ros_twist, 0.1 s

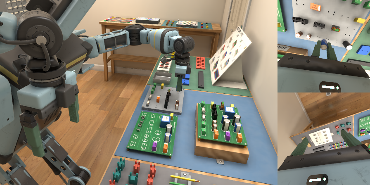R 380 -282 1118, 0 0 -100, 0 100 0, 110. L 530 403 933, 0 0 -100, -11 99 0, 21. Base. Camera 664 -590 1423, -29 83 -47, 94 33 2

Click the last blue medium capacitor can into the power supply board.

right_twist: {linear: {x: 0.000, y: 0.000, z: 0.000}, angular: {x: 0.00, y: 0.00, z: 0.00}}
right_gripper: {position: 0.110}
left_twist: {linear: {x: -0.019, y: -0.205, z: 0.044}, angular: {x: 0.00, y: 0.00, z: 0.00}}
left_gripper: {position: 0.015}
cmd_vel: {linear: {x: 0.000, y: 0.000}, angular: {z: 0.00}}
